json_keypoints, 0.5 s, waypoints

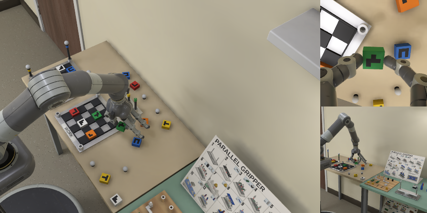R 570 -99 95, 3 -5 -100, 43 -90 6, 35, tips 0 -31 176, 30 116 165, 0 28 178, -30 115 165. Base. Camera 18 -880 1476, 43 43 -79, 75 -66 5
{"arm": {"points": [565.7, -93.8, 214.8, 557.5, -74.5, 93.4, 581.5, -124.4, 96.6], "thumb": [0.0, -31.0, 176.1], "index": [30.3, 115.6, 164.8], "middle": [0.0, 27.8, 177.8], "ring": [-30.3, 115.0, 165.2]}, "base": [0.0, 0.0, 0.000]}

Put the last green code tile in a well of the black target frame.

{"arm": {"points": [458.4, 62.0, 213.2, 458.2, 76.6, 92.4, 459.0, 35.8, 94.4], "thumb": [0.0, -29.4, 175.5], "index": [30.3, 118.7, 161.9], "middle": [0.0, 24.8, 177.4], "ring": [-30.3, 120.0, 160.5]}}
